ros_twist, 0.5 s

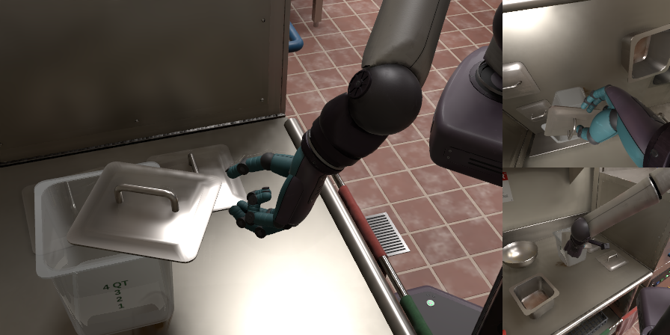R 318 452 236, 94 9 -34, -35 31 -89, 34, tips 15 23 124, 24 71 125, 6 72 125, -10 40 66, -21 40 59. Camera 36 931 784, 36 -65 -68, -87 -48 0

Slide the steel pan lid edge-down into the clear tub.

twist: {linear: {x: 0.017, y: 0.007, z: -0.085}, angular: {x: -0.39, y: -0.61, z: 0.44}}
gripper: {position: 0.034}
thumb: {thumb_x: 0.000, thumb_y: 0.000, thumb_z: 0.000}
index: {index_x: 0.000, index_y: 0.000, index_z: 0.000}
middle: {middle_x: 0.000, middle_y: 0.000, middle_z: 0.000}
ring: {ring_x: 0.000, ring_y: 0.000, ring_z: 0.000}
little: {little_x: 0.000, little_y: 0.000, little_z: 0.000}
